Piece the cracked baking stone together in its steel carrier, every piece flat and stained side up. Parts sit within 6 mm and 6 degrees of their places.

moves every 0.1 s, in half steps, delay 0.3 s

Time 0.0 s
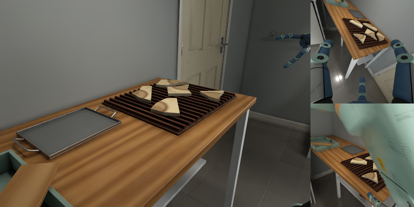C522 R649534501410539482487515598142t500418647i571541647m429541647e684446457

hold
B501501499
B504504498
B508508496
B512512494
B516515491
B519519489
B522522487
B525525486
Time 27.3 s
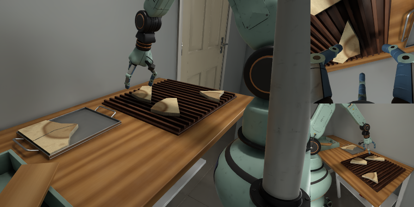C522 R480559477478594525402478497106t500439646i553530647m447530646e535445410

hold
hold
hold
hold
R495510509494500494500
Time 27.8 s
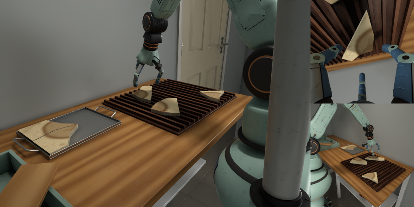C522 R485560483479594527402479497106t500439646i553530647m447530646e536446412

R489520514487500490500
R488528516477500484500
R488528516469500478500
R491534515470500477500
R493538512475500480500
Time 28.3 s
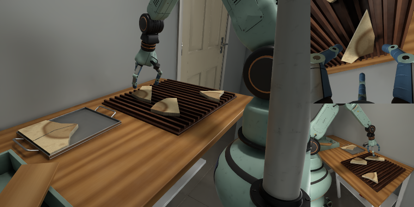C522 R483564485489598515401489499106t500439646i553530647m447530646e532451418

R494540506486500489500
R496538502
R500532500
R500524500t500507500i495497500m506497500
R500514500t500513500i490494500m511494500
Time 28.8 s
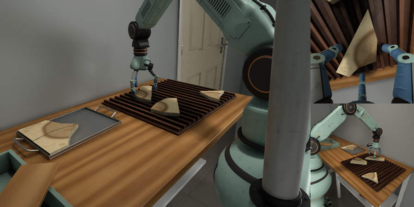C522 R481574487501600500400501500106t500439646i553530647m447530646e524464429

Ri490494500m511494500
Ri490494500m510494500
Rt500492500i501500500m505497500
Rt500507500i483490498m517490498
Rt500524496i465480490m533481490
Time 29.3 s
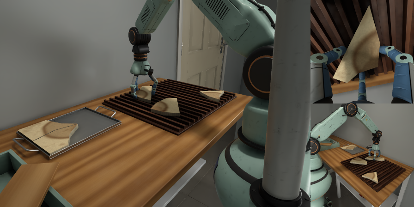C522 R481577487500600500400500500086t500449647i545526647m457525646e523466430

Rt500538490i453473478m545474478
Ri456474479
Rm542475479
Rt500535491i459474481m540475480
Rt500533492i460474482m539476481
Ri461475483m538476482
Rt500532493m537476483
Ri462475484
R499490497
R497474493
R491460480504502505500
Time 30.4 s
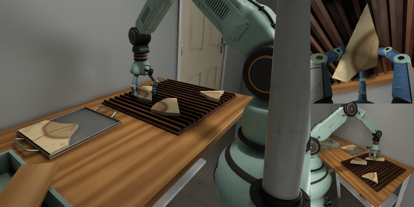C522 R481577487500600500400500500080t500448646i540524646m462523646e523466430

R482456461511506509500
R469454439517512518500
R463464423522520525500
R457474413520524529500i463474484
R453482405514524530500
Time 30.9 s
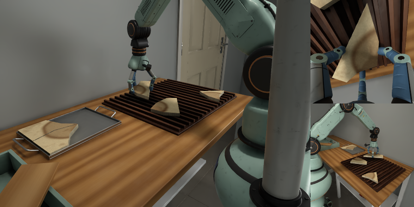C522 R477568479493599508400492505080t500448646i540524646m462523646e526456420

R450490401504522524500
R447494399494522517500
R446498401488522512500t500533492i462474483m536475482
R444502400485520509500
R446506401483520504500
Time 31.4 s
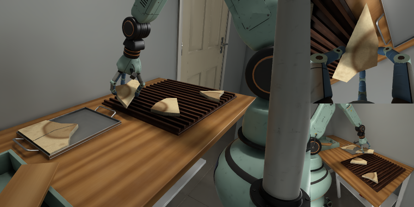C522 R463564454474594521408469525080t500448646i541523646m462522646e529445403

R446510401479522496500
R447514406476524485500
R449518415475524475500t500535492i461474483
R457520429479522473500
R465524443483518473500
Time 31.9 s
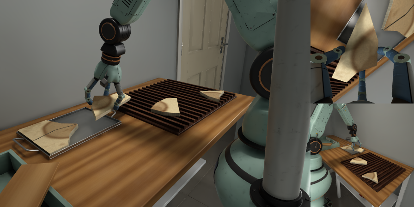C522 R448567424480598509417478551080t500447646i541523646m462521646e521447396

R476526459489512479500
R486528477494504487500
R495520490
R499508497m536475482
hold
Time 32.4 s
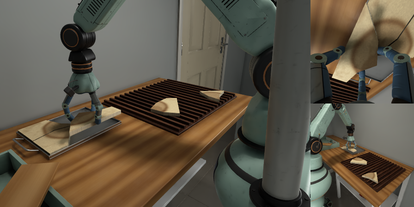C522 R441574412500600500422500562080t500447646i541523646m462521646e507457394

hold
R500504500
R498510499500502500500
R498514499i462473483m536475482
R500512500
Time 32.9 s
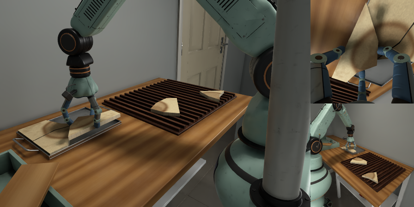C522 R441575412500600500421500562080t500447646i541523646m462521646e506458394

R500508500
R497504501
R494500499
R492500498
R496500500500500500500
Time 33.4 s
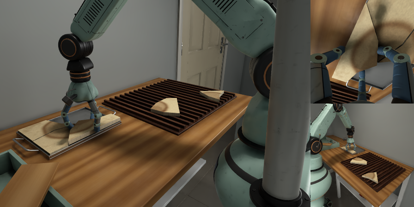C522 R440578412499600500422500563080t500446646i541522646m462521646e504460395

R502500501499500502500
R504502500500500504500
R504504500500500507500t500528496i470480490m529480489
R504504500500500504500t500510499i489492498m510493498
Rt500499500i501500500m499500500
